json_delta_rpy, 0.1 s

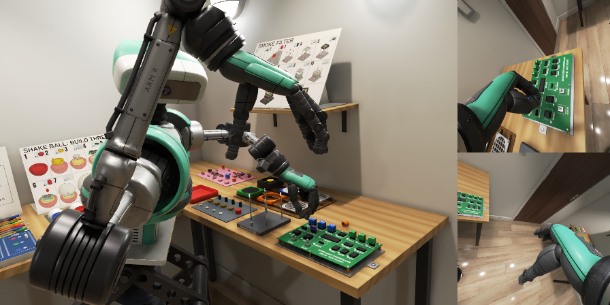R 299 -434 384, 0 -1 -100, 100 0 0, 96, tips 15 -12 123, 21 106 124, 4 106 125, -13 107 122, -28 104 102. L 453 -1 90, 5 -1 -100, -94 34 -5, 0, tips 15 -40 124, 24 -53 126, 6 -52 125, -10 -41 66, -22 -39 59. Base. Camera 216 -901 486, 4 98 -21, 99 -6 -9

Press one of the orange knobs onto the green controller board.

{"left": {"grip": 0.19, "thumb": {"thumb_x": 0.0, "thumb_y": 2.0, "thumb_z": -0.7}, "index": {"index_x": 0.0, "index_y": -2.7, "index_z": 0.0}, "middle": {"middle_x": 0.0, "middle_y": -2.5, "middle_z": -0.1}}}
